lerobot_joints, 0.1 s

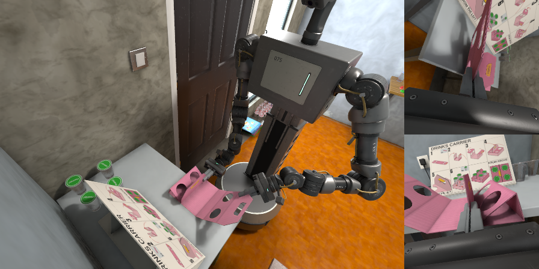R joints -5 -3 -32 74 26 24 0, 512 -66 787, 99 13 9, 12 -99 5, 1. L joints 4 33 -36 119 -14 -38 98, 489 134 867, 72 -50 -49, 8 -64 76, 1. Torso joints 789. Base. Camera 911 279 1581, -53 -50 -69, -73 68 6
{"right_j1.pos": -5.2, "right_j2.pos": -3.5, "right_j3.pos": -32.3, "right_j4.pos": 74.0, "right_j5.pos": 26.4, "right_j6.pos": 24.1, "right_j7.pos": 0.0, "right_grip.pos": 1, "left_j1.pos": 4.5, "left_j2.pos": 33.5, "left_j3.pos": -35.7, "left_j4.pos": 118.6, "left_j5.pos": -13.7, "left_j6.pos": -38.5, "left_j7.pos": 97.7, "left_grip.pos": 1, "t1.pos": 788.9, "forward.pos": 0.0, "left.pos": 0.0, "turn_left.pos": 0.0}

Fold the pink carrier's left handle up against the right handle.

{"right_j1.pos": -5.3, "right_j2.pos": -3.4, "right_j3.pos": -32.3, "right_j4.pos": 73.8, "right_j5.pos": 26.1, "right_j6.pos": 23.4, "right_j7.pos": 0.3, "right_grip.pos": 1, "left_j1.pos": 11.5, "left_j2.pos": 27.7, "left_j3.pos": -39.4, "left_j4.pos": 121.7, "left_j5.pos": -18.7, "left_j6.pos": -56.4, "left_j7.pos": 97.6, "left_grip.pos": 0, "t1.pos": 788.4, "forward.pos": 0.0, "left.pos": 0.0, "turn_left.pos": 0.0}
